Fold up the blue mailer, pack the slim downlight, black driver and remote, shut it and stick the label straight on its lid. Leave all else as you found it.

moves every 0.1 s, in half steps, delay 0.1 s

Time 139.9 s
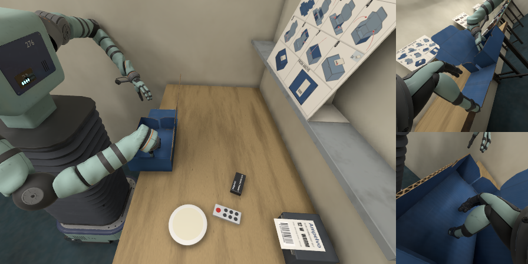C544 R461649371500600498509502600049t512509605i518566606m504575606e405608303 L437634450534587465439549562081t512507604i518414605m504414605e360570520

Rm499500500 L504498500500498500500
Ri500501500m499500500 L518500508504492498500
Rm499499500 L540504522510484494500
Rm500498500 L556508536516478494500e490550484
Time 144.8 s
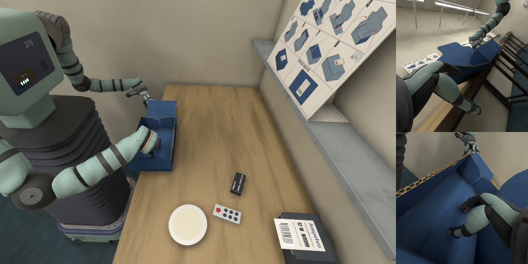C544 R461650371501600500509500600048t513509605i518569605m503569605e405608304 L439647452540568438464574557081t512510603i518412605m503411605e350623470

Rt499500500 L532446466498530500500
L536452462498530500500
Rm500506502 L540458458500528498500
L544464456500526498500i500497499
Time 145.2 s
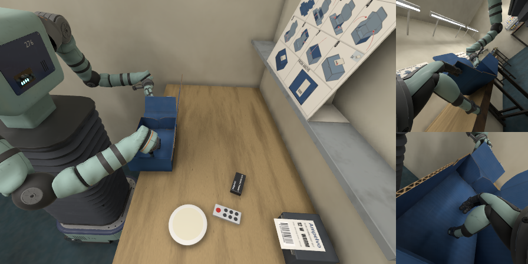C544 R461650372501600500509500600048t513509605i518569605m504569605e405608304 L445636445524567430477574563081t512510603i518413605m503410605e362621478

L542470452500524500500i500496499
Ri501503501 L540474446500522502500
L536480442500522500500
L532486440500520500500i499497499
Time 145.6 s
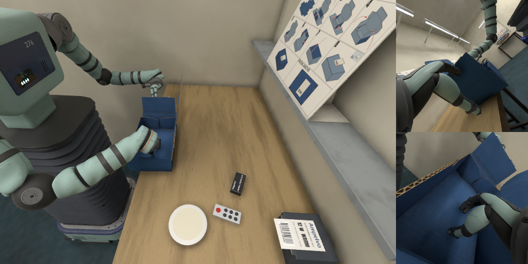C544 R461650371501600500509500600048t513509605i518569605m504569605e404608304 L454629434510567427490574566081t512510603i518412605m503410605e379618479

Ri500504501 L524496438500514500500
L514504434502508500500i500499500
Ri500504500m499507501 L506512434506506500500
L504518438510504500500t500499501i500502501m500501500
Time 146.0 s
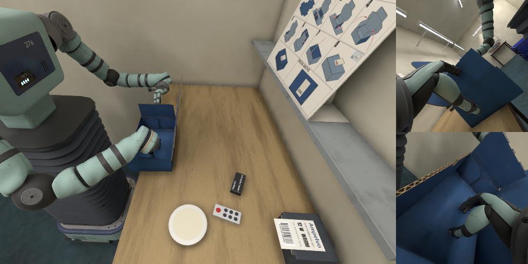C544 R461650371500600500509500600048t512509605i518569606m504570605e404608303 L459628419501567426498574567081t512510603i517409604m504410605e389617473

L504524450518500500500e508508470
L502528462528500500500t500497501i500503501m500503500e504504480
L500522476534500500500
L500516488536500500500t500495501m500503500
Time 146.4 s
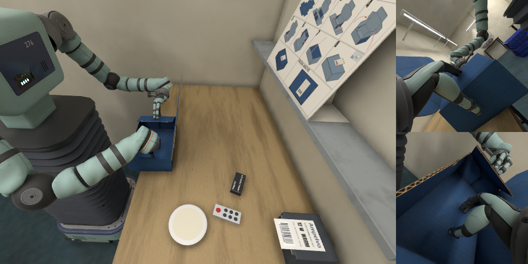C544 R461650371500600500509500600049t512509605i518570605m503570605e404608304 L460634408500577436499564577081t512509604i517412604m504411605e392619467

Rt501500500 L502516496536500500500t500497501i500503501m500501500
Rm499506502 L502516498536500500500t500492502i500505502m500502501
L502518500536500500500t500492502i500506502m500503501
L500522504536500502500t500493501
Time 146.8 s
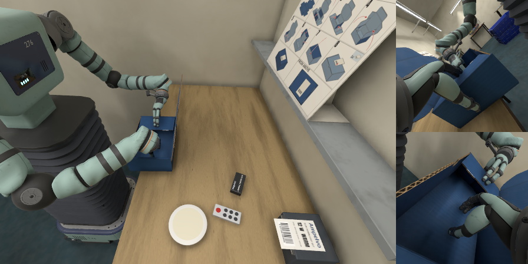C544 R461650371500600500508500600049t512509605i518570605m503570605e404608304 L460639407500591459500541591078t513504605i518414605m504414605e395616469

L502524510530500502500m500501500
L502524514522500500500
L502514512514500500500
Ri501503500 L502504506
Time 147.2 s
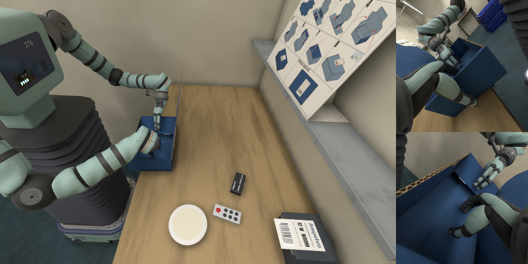C544 R461650371501600500508500600049t512509604i518570605m503570605e404608304 L460644410500598480499520598068t513497606i518417606m504416606e398614471

Lm500501500
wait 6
Ri501502501
hold
hold
hold
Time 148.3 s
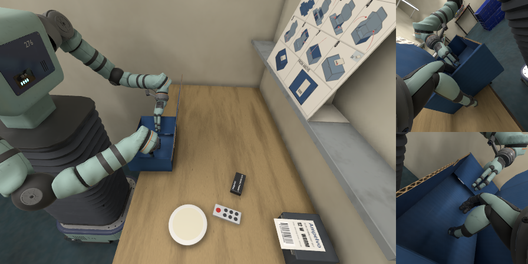C544 R461650371501600500508500600049t513509605i518570606m503570605e404608304 L460645410499598483500517598068t513497606i518417606m504416606e398614471

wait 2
L498498502504498486500
Ri501502500 L496498502506496474500e464520496
Rt499500500 L496498504508496472500
L496496504508496470500
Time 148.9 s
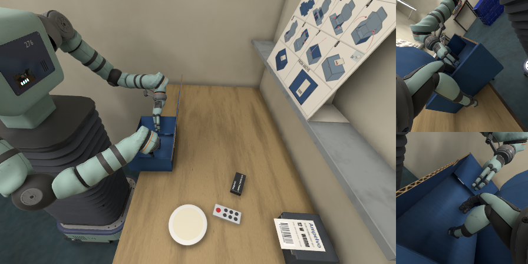C544 R461650371500600500508500600049t513509605i518570606m504570605e404608304 L460644410510598485500515599068t513497606i518417606m504417606e394616471

L496496504508496470500t500502500i500501500m500499500
L498498504508496472500t500504499i500496499m500502500
L500500502504498484500t500500499m500508500
Ri501502500 Lt500494499m500511500
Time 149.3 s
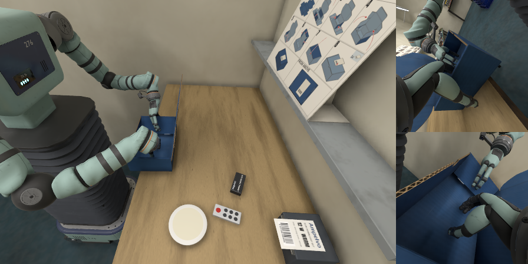C544 R461650371501600500509500600049t513509605i518570605m503570605e404608304 L460644411532594491500509600070t512499606i518416606m504417606e386620470

L502502502t500492499m500499500
L500504502t500499500
L500502502500500500500t500498500
L500502502t500497500
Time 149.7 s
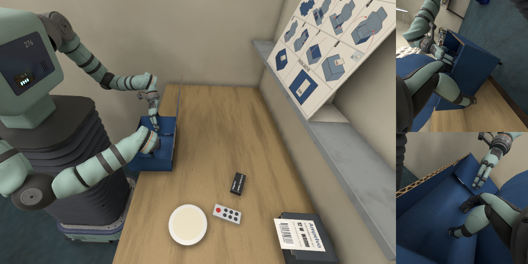C544 R461650371501600500509500600049t513509605i518570605m503570605e404608304 L460644411534594492500509600066t513493605i518413605m504417606e385620470

Lt500498500m500500499
Lt500498500m500500499
L502500502t500498500m500501500
Lm500500501
hold
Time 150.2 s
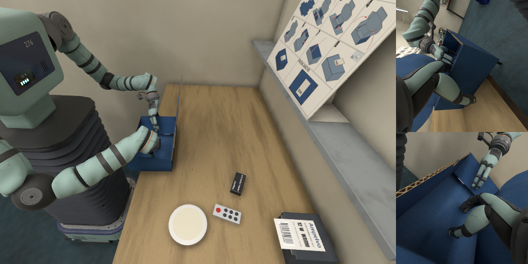C544 R461650371501600500509500600049t513509605i518570605m503570605e404608304 L460645412534594492500509600065t513491605i518412605m503415605e385620470

L500500502t500498499
hold
L502500502t500497500m501500500
Lt500497500m501500500
Lt500496500m500501500
Lt500496500m499500500
hold
Lt500497500
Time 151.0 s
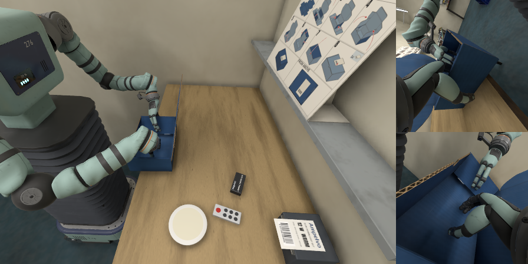C544 R461650371501600500509500600049t513509605i518570605m503570605e404608304 L460645412534594492500509600060t513485604i518412605m503414605e385620470

Lt500497500
Lm501500500
L500498500t499498500
Lt499498500
L500498500
